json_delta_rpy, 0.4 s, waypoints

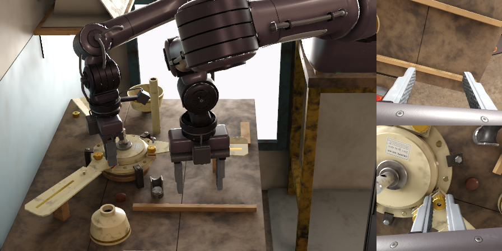R 561 -24 77, 0 0 -100, -39 92 0, 18. L 346 170 142, 0 -1 -100, -98 -18 0, 67. Base. Camera 290 1168 861, 6 -86 -50, -100 -6 -3

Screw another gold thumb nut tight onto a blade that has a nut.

{"right": {"position": {"x": -0.1, "y": -0.7, "z": 0.2}, "rotation": {"roll": -0.1, "pitch": 0.0, "yaw": -36.9}, "grip": 0.25}, "left": {"position": {"x": -0.1, "y": -0.6, "z": 0.1}}, "base": {"forward": -0.2, "left": 0.0, "turn_left": 0.0}}
